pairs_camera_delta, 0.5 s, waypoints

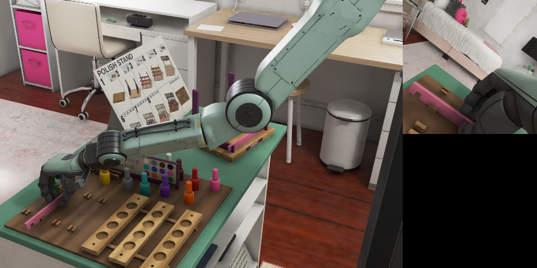R -386 169 1266, -26 79 56, -87 -44 23, 15, tips 19 39 149, 31 73 150, 9 73 150, -13 48 79. Base. Camera 803, 2 -88 -48

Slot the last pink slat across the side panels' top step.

position x=+0 y=+4 z=+1 grip=-8 thumb thumb_x=+0 thumb_y=+5 thumb_z=+0 index index_x=+0 index_y=-5 index_z=+0 middle middle_x=-1 middle_y=-6 middle_z=+0 ring ring_x=+0 ring_y=+0 ring_z=+0 | base forward=+0 left=+0 turn_left=+0.0
